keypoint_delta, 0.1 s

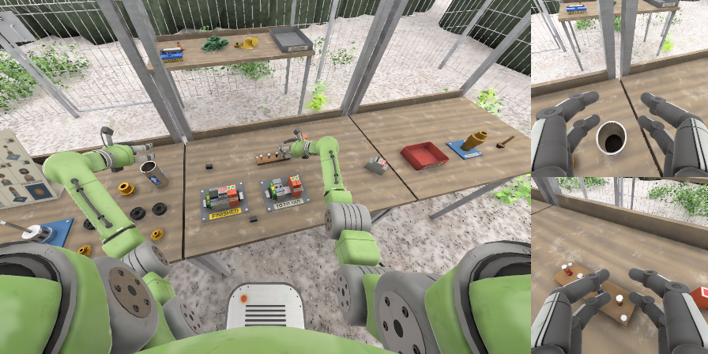R 92 643 635, -57 58 59, 72 0 70, 24, tips 18 -20 147, 18 20 147, -18 20 147, -18 -20 146. L -466 496 481, 6 57 82, 100 1 -8, 54, tips 18 35 147, 18 -35 146, -18 -35 146, -18 35 147. Base. Head 0 54. Camera 708, 0 81 58, 100 0 0

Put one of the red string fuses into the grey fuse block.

R499511499498500497504500503t500500500i500501500m500500499r500500500 L500500500495500500504500500t500500500i500500500m500500500r500501500 B500500500
